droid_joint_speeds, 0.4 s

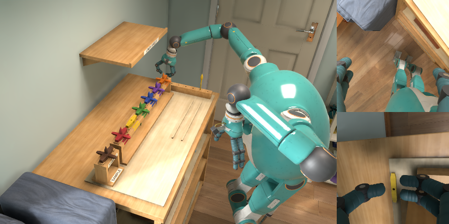R joints 77 101 -79 84 -80 57 26, 482 -601 87, 26 -10 -96, -88 39 -28, 20, tips 0 -20 129, 12 18 131, -12 17 130. L joints 115 104 -66 131 -56 100 -13, 301 300 292, 0 0 -100, 34 -94 0, 126, tips 0 75 145, 12 -74 147, -12 -74 147. Torso joints 451. Base. Camera 588 1131 1063, -7 -81 -59, -100 5 4

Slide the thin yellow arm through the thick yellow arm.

[-0.01, -0.44, 0.00, -0.58, 0.12, 0.18, -0.23, 0.84, 0.000, 0.000, 0.000, 0.000, 0.000, 0.000, 0.000, 0.000, 0.000, 0.00, 0.00, 0.00, 0.00, 0.00, 0.00, 0.00, 0.00, 0.000, 0.000, 0.000, 0.000, 0.000, 0.000, 0.000, 0.000, 0.000, 0.000, 0.000, 0.000, 0.000]
